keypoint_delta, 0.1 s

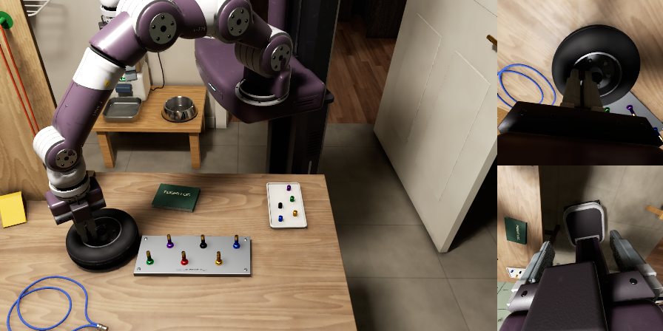R -295 510 973, 0 100 0, -36 0 93, 94. L -322 687 580, 0 100 0, 84 0 53, 8. Base. Camera 747, 1 65 76, 100 -2 0

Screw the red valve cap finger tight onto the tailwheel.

R500500500 L500499500513500509487501493 B500500500
